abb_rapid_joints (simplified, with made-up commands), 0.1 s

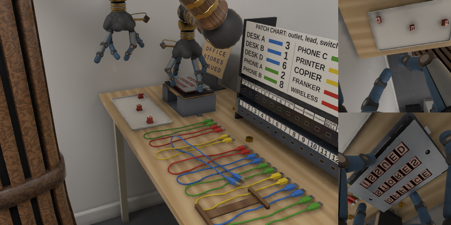R joints 10 48 -74 78 45 -94 80, 655 84 115, 0 -1 -100, 94 -33 0, 106, tips 0 -63 179, 116 0 177, 0 63 179, -116 0 177. L joints -57 87 119 135 -66 -72 25, 452 263 224, 0 0 -100, 28 -96 0, 22, tips 0 21 179, 146 0 158, 0 -21 179, -146 0 157. Torso joints 516. Camera -273 -792 550, 62 66 -42, 73 -69 0
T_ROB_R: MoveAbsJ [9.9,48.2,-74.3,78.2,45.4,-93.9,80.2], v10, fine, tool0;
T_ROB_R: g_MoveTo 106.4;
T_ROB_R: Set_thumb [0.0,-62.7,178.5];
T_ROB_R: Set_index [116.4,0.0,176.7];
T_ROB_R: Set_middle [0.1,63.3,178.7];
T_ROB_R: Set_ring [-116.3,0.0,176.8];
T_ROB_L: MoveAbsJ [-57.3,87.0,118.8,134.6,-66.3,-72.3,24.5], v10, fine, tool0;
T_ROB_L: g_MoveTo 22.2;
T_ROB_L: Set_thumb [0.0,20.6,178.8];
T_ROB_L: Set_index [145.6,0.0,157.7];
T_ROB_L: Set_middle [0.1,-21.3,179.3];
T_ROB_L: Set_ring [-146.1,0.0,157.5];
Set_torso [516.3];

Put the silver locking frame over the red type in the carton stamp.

T_ROB_R: MoveAbsJ [9.9,47.9,-74.4,77.9,45.1,-93.4,80.0], v30, fine, tool0;
T_ROB_R: g_MoveTo 91.9;
T_ROB_R: Set_thumb [0.0,-51.2,176.6];
T_ROB_R: Set_index [116.5,0.0,176.7];
T_ROB_R: Set_middle [0.1,46.6,175.7];
T_ROB_R: Set_ring [-116.4,0.0,176.7];
T_ROB_L: g_MoveTo 22.0;
T_ROB_L: Set_thumb [0.0,20.1,178.0];
T_ROB_L: Set_index [145.3,0.0,158.1];
T_ROB_L: Set_middle [0.1,-21.4,179.2];
T_ROB_L: Set_ring [-145.3,0.0,157.8];
